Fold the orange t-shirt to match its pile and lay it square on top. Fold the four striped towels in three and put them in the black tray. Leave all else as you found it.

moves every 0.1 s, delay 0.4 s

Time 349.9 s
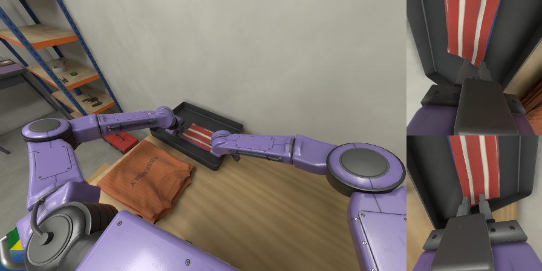C548 R518647358502585552547453575026e575564282 L470646385525588540453548426026e395574311 E522548

R499489498 L499489498
R500492499500500500503e503499499 L499492499500500500503
R500496500
hold
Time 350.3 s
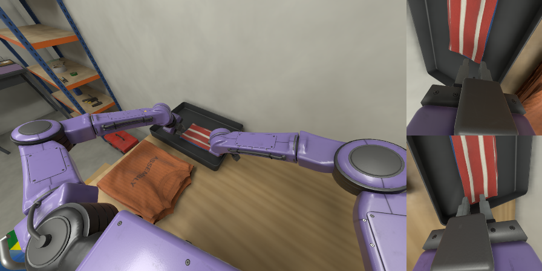C548 R516642356502585553547453574025e575559281 L468641383525588540453547425026e392573309 E522548

hold
hold
hold
R500494497 L500493498
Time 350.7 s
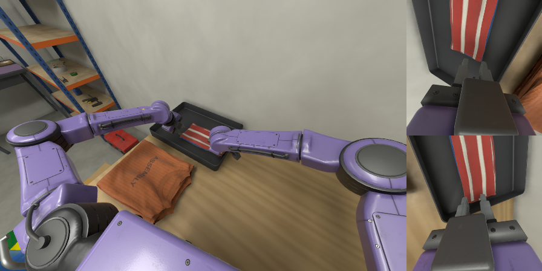C548 R516639356502585553547453574028e576558281 L468638383525588540453547425029e391572308 E522548

R499486495500500500504 L500486496500500500504
R499476492 L500476492
R500469489500500500505 L500469489500500500503
R501462486e510478489 L501463485
R503459484499499500500e512478487 L502460482
R505459482e514478485 L504460478
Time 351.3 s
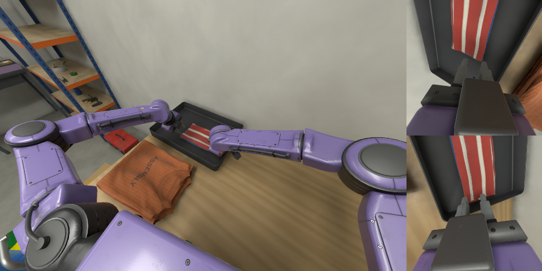C548 R516636355502585553547453574033e577555279 L468635382525588540453547425033e390572306 E522548

R507461481e515478483 L506461475500499501500
R509462480500499500500 L508463472
R512463480500498500500 L510464470500498500500
R515464479 L513465467
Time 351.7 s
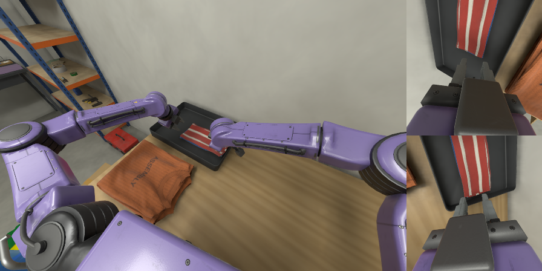C548 R516622350502585552547453575036e581547275 L468621376525588540453547425036e387570303 E522548

R516466478500498499500e521485477 L515467465499499500500
R516470479 L515471465499499501500
R516476481499499500500 L514477468
R514482486499499500500 L512483474500499500500
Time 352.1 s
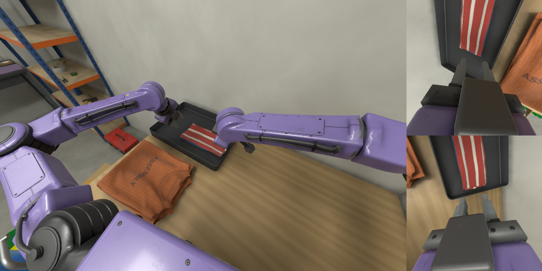C548 R520608342501585553545453576036e588539267 L471607366524588541455548425036e386568301 E522548

R510488490 L509489481
R506494494 L505494489
hold
R500500500
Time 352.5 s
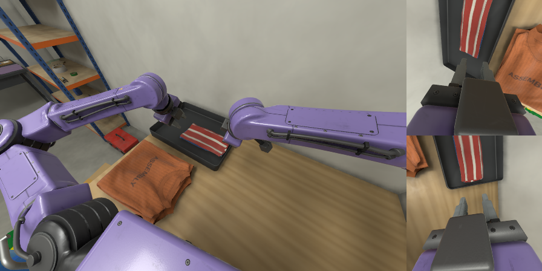C548 R526597335500585552544453577036e595535259 L476597353523588541455547424036e387564301 E522548

hold
hold
hold
Re491486492
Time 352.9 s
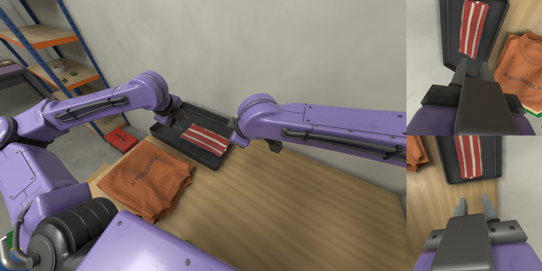C548 R528595332500585552543453577036e596534257 L478595350523588541456547424036e387563302 E522548

Re480470484
Re470461478 Le501503502
Re466462476
Re462466476
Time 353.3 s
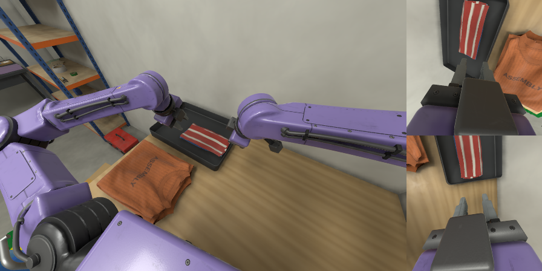C548 R528595332500585552543453577036e595533257 L478595350523588541456547424036e387563301 E522548

Re460471476
Re459475478
Re458480479
Re464485483
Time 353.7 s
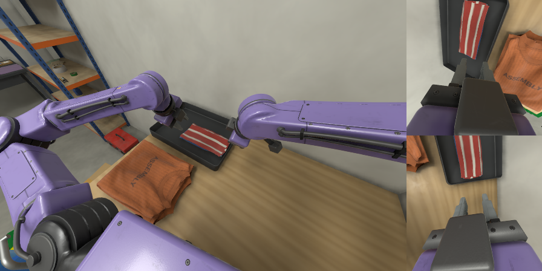C548 R528595333500585552543453577036e583519248 L478595350523588541456547424036e388564302 E522548

R500499500
hold
hold
hold
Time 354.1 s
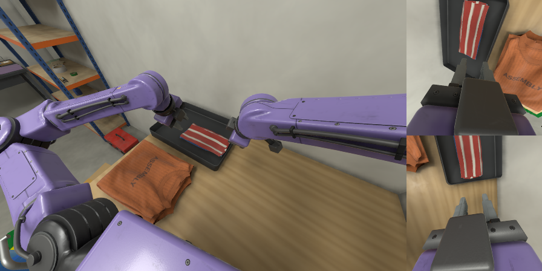C548 R528595333500585552543453577036e571512242 L478595350523588541456547424036e387564302 E522548

B497500506
B492500519
B484499538
L497498497 B477499554
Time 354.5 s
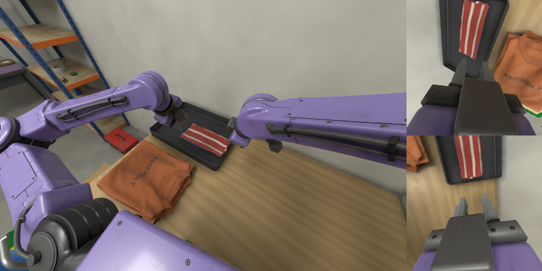C548 R528595333500585552543453577036e566510239 L478595350523588541456547424036e387564302 E522548

R496498497 L496498497 B473498564
L497498497500499500500 B471498569
B471498569
B473498563
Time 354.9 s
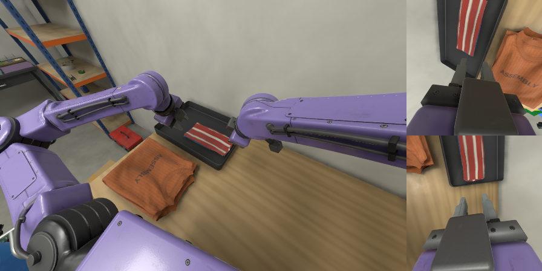C548 R527595332500586552544453577036e565510239 L478595349523588541456547424036e384564297 E522548

B477499553
B483499538
L502501501 B490499521
R503501502 B496499503
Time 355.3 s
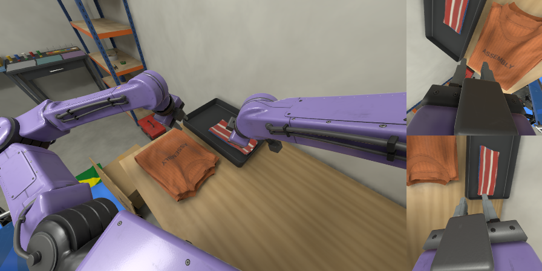C548 R528594333500585552543453577036e566510240 L478595349523588541456547423036e386564298 E522548

R504502502 L504502503500501500500 B494500485
B488500470
L502499498 B481500457
R500497495 B475501445
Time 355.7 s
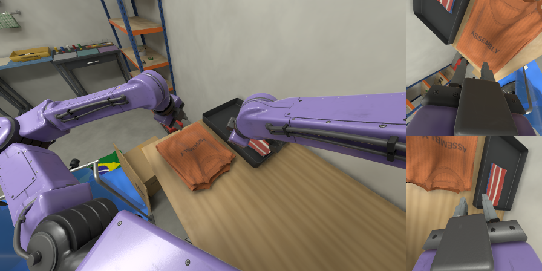C548 R528594333500585552543453577036e567510240 L478594350523588541456547423036e388564303 E522548

B471501435
L501499499 B468502429
B467502427
R501500500 B466502427
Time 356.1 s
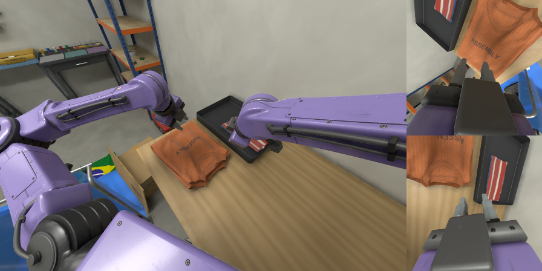C548 R528595332500586552543453577036e566510238 L478595349523588541456547424036e387564301 E522548

B468502431
B471502435
R499500500 B475501445
B480501458
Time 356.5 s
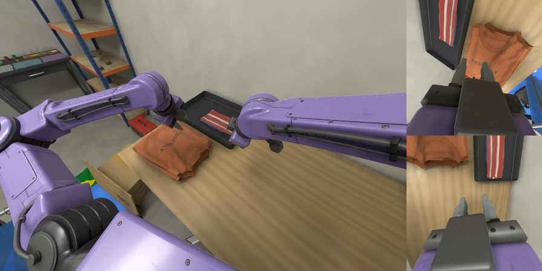C548 R528595332500585552543453577036e566510236 L479595349523588541456547424036e389564303 E522548

L499501502 B486500470
R498500502 B493500484
L498500501
R499501502
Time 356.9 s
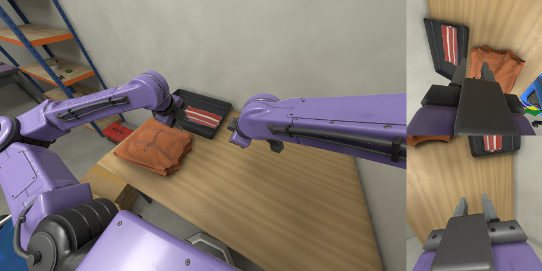C548 R528594333500585552543453577036e567510240 L479595350523588541456547424036e388564303 E522548

hold
hold
hold
L501500499
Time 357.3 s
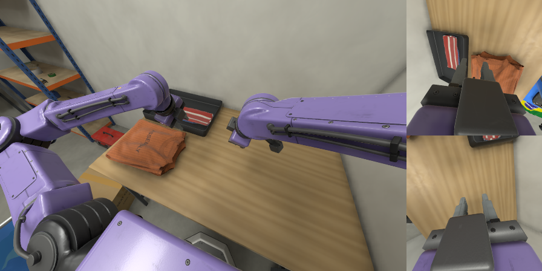C548 R528594333500585552543453577036e567510240 L478595350523588541456547424036e388564303 E522548

hold
hold
hold
hold
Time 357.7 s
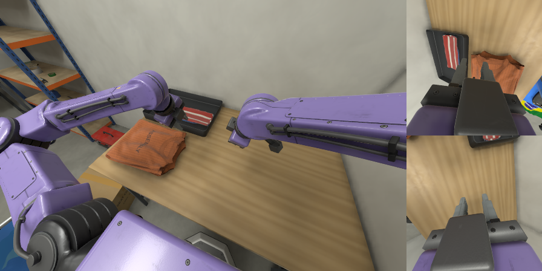C548 R528595333500585552543453577036e567510240 L478595350523588541456547424036e387564302 E522548

hold
B495500500
B487500499
B477500499
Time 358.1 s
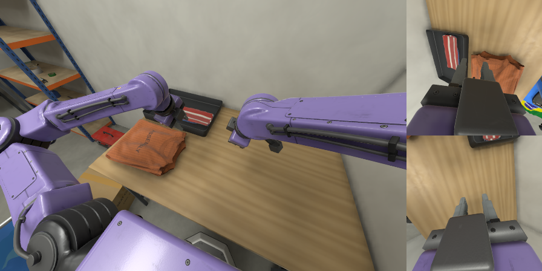C548 R528595332500585552543453577036e566510239 L478595349523588541456547424036e387564302 E522548

B469500498
B461500498
B454500497
B447500497
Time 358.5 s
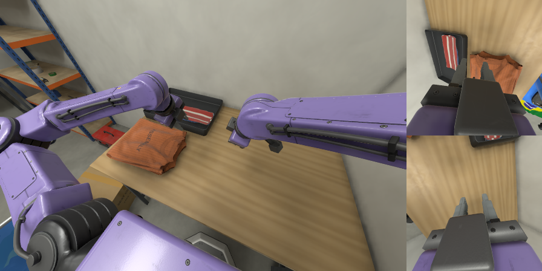C548 R528595332500586552543453577036e566510239 L478595349523588541456547424036e387564302 E522548

B442500497
B437500497
B434500497
B431500497
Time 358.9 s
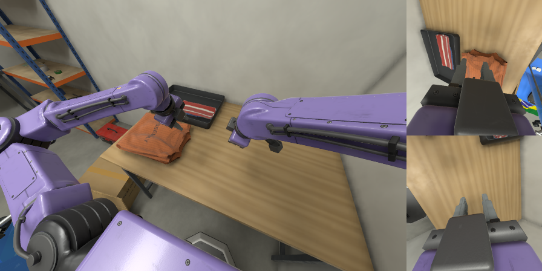C548 R528595332500585552543453577036e567510242 L478595349523588541456547424036e388564304 E522548

B430500497
B429500497
B431500497
B433500497
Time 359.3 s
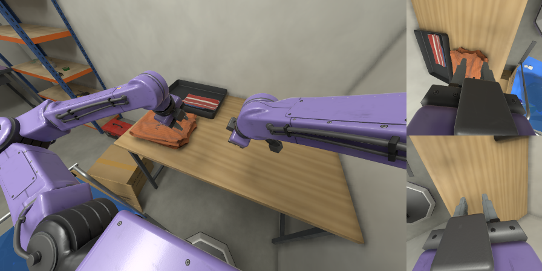C548 R528595333500585552543453577036e568510243 L478595350523588541456547424036e389564305 E522548

B436500497
B440500497
B446500498
B452500498
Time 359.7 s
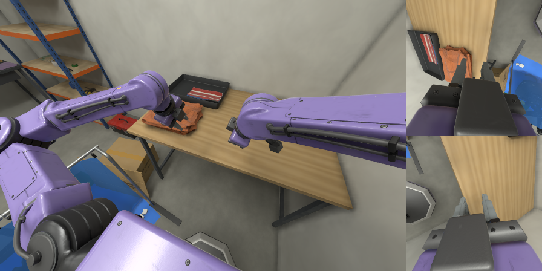C548 R528595333500585552543453577036e568510243 L478595350523588541456547424036e389564305 E522548

B459500498
B467500498
B475500499
B483500500
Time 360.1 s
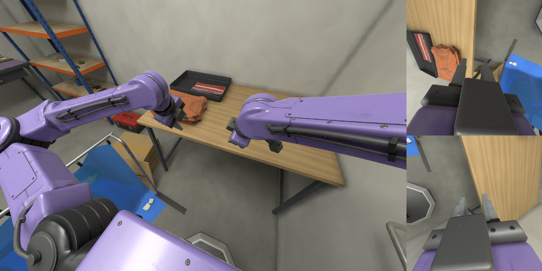C548 R528594333500585552543453577036e568510243 L478595350523588541456547424036e389564305 E522548

hold
B498500498
B497500492
B493500484
